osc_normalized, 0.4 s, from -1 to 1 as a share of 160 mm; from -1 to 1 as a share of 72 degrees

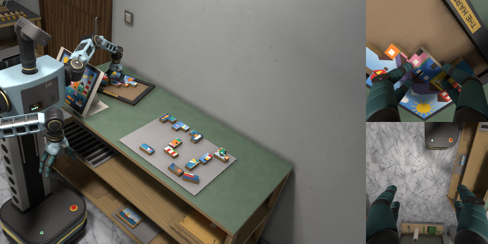R 461 -191 290, 0 0 -100, 0 100 0, 112, tips 19 -66 131, 19 66 131, -19 66 131, -19 -66 131. L -109 738 56, 0 0 -100, -58 -82 0, 57, tips 18 37 131, 19 -36 131, -19 -37 131, -19 37 131. Base. Camera 1310 -801 1301, -38 71 -59, 81 56 15

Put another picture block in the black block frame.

[0.000, 0.000, 0.000, 0.000, 0.000, 0.000, -1.00, 0.000, 0.000, 0.000, 0.000, 0.000, 0.000, 0.000, 0.000, 0.000, 0.000, 0.000, 0.000, 0.324, -0.128, 0.048, 0.001, 0.003, -0.312, 0.15, 0.003, -0.010, 0.000, 0.000, -0.007, 0.001, 0.000, 0.012, 0.000, 0.000, 0.006, 0.000, 0.000, 0.000, 0.000]
